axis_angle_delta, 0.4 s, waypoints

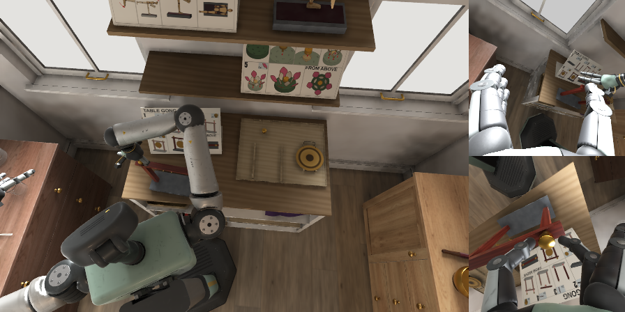R 493 -47 319, 1 0 -100, 81 59 1, 37, tips 0 -28 144, 23 103 129, 0 27 146, -23 102 130. L 522 364 505, 64 -51 -58, -31 -85 42, 126, tips 0 76 145, 23 -74 147, 0 -74 147, -23 -74 147. Base. Camera -118 -252 1479, 36 -16 -92, -41 -91 0

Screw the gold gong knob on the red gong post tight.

right position: -0.1 0.0 0.0; rotation: 0.67 0.74 0.02 0.5; gripper: 2.5; thumb: 0.0 0.7 0.1; index: 0.0 0.0 0.0; middle: 0.0 -0.7 0.0; ring: 0.0 0.1 0.0
left position: 0.0 0.0 0.0; index: 0.0 0.0 0.0; middle: 0.0 0.0 0.0; ring: 0.0 0.0 0.0
base: 0.0 0.0 0.0
